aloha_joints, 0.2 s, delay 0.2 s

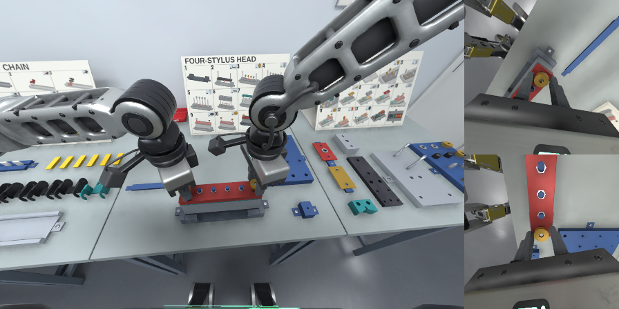R joints 139 7 -137 123 -53 41 149, 316 -57 988, 0 0 -100, 95 31 0, 33. L joints 83 40 -81 132 88 -97 -149, 301 113 988, 0 0 -100, 87 50 0, 33. Torso joints 438. Base. Head 0 48. Camera 119 0 1310, 67 0 -74, 0 -100 0
[1.441, 0.698, -1.419, 2.306, 1.541, -1.692, -2.595, 0.30, 2.424, 0.129, -2.383, 2.154, -0.923, 0.715, 2.606, 0.30, 0.438, 0.000, 0.000, 0.000, 0.001, 0.837]

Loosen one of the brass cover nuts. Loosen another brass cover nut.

[1.441, 0.699, -1.419, 2.306, 1.541, -1.692, -2.595, 0.00, 2.421, 0.127, -2.384, 2.153, -0.925, 0.713, 2.606, 0.00, 0.438, 0.000, 0.000, 0.000, 0.002, 0.836]
